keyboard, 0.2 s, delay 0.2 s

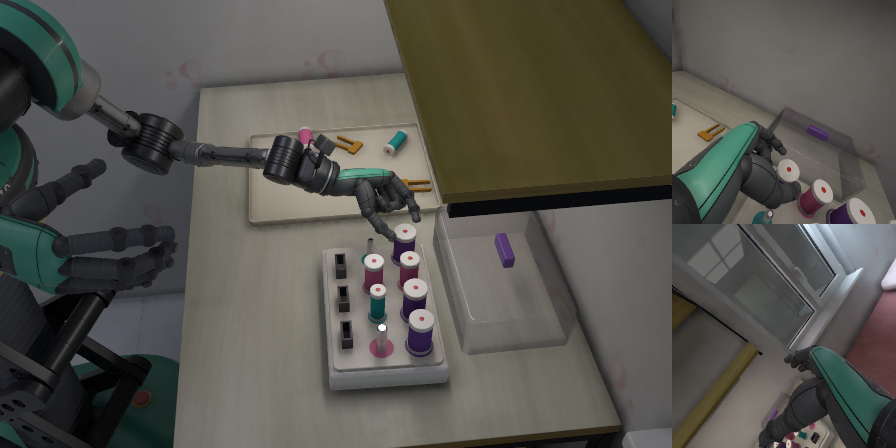R -207 440 465, 72 16 67, 67 10 -74, 96, tips 15 -12 123, 21 106 124, 4 106 125, -13 107 122, -28 104 102. L 87 817 801, 56 59 -58, -72 0 -70, 29, tips 16 -16 124, 15 -75 126, 6 -45 64, -10 -42 58, -21 -40 51. Base. Camera 946, -2 71 70, 100 3 0

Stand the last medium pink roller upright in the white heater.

L> a19 r6 w40 i1 e4 j1 middle 0 1 3 ring 0 0 1 little 0 1 2
